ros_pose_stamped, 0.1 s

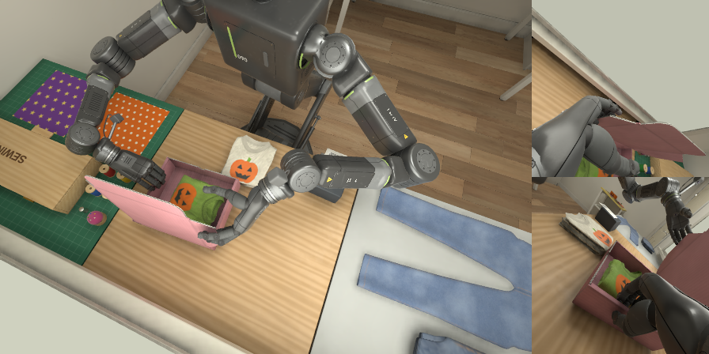R 520 -105 55, 1 23 -97, -23 95 22, 6, tips 16 40 123, 21 60 125, 4 61 125, -12 63 121, -28 63 109. L 537 174 263, 40 -89 -19, -83 -45 35, 83, tips 15 2 124, 21 -96 126, 4 -96 125, -12 -101 122, -30 -95 107. Base. Camera 565 353 779, -30 -21 -93, -54 84 -1
right_pose: {position: {x: 0.5197, y: -0.1045, z: 0.0548}, orientation: {x: -0.112, y: 0.987, z: 0.114, w: 0.016}}
right_gripper: {position: 0.0059}
right_thumb: {thumb_x: 0.0159, thumb_y: 0.0398, thumb_z: 0.1228}
right_index: {index_x: 0.0212, index_y: 0.0600, index_z: 0.1252}
right_middle: {middle_x: 0.0040, middle_y: 0.0615, middle_z: 0.1247}
right_ring: {ring_x: -0.0125, ring_y: 0.0626, ring_z: 0.1214}
right_little: {little_x: -0.0281, little_y: 0.0630, little_z: 0.1093}
left_pose: {position: {x: 0.5369, y: 0.1740, z: 0.2635}, orientation: {x: 0.712, y: -0.296, z: 0.465, w: 0.436}}
left_gripper: {position: 0.0833}
left_thumb: {thumb_x: 0.0149, thumb_y: 0.0025, thumb_z: 0.1242}
left_index: {index_x: 0.0211, index_y: -0.0955, index_z: 0.1258}
left_middle: {middle_x: 0.0043, middle_y: -0.0961, middle_z: 0.1253}
left_ring: {ring_x: -0.0125, ring_y: -0.1012, ring_z: 0.1217}
left_little: {little_x: -0.0296, little_y: -0.0948, little_z: 0.1068}
base: {forward: 0.0000, left: 0.0000, turn_left: 0.000}

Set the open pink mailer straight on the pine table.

right_pose: {position: {x: 0.5201, y: -0.1053, z: 0.0546}, orientation: {x: -0.111, y: 0.987, z: 0.114, w: 0.016}}
right_gripper: {position: 0.0000}
right_thumb: {thumb_x: 0.0168, thumb_y: 0.0486, thumb_z: 0.1196}
right_index: {index_x: 0.0203, index_y: 0.0520, index_z: 0.1222}
right_middle: {middle_x: 0.0041, middle_y: 0.0587, middle_z: 0.1237}
right_ring: {ring_x: -0.0124, ring_y: 0.0611, ring_z: 0.1208}
right_little: {little_x: -0.0271, little_y: 0.0620, little_z: 0.1093}
left_pose: {position: {x: 0.5368, y: 0.1740, z: 0.2638}, orientation: {x: 0.712, y: -0.297, z: 0.465, w: 0.435}}
left_gripper: {position: 0.0826}
left_thumb: {thumb_x: 0.0149, thumb_y: 0.0023, thumb_z: 0.1242}
left_middle: {middle_x: 0.0043, middle_y: -0.0956, middle_z: 0.1245}
left_ring: {ring_x: -0.0135, ring_y: -0.0932, ring_z: 0.1229}
left_little: {little_x: -0.0260, little_y: -0.1004, little_z: 0.1049}
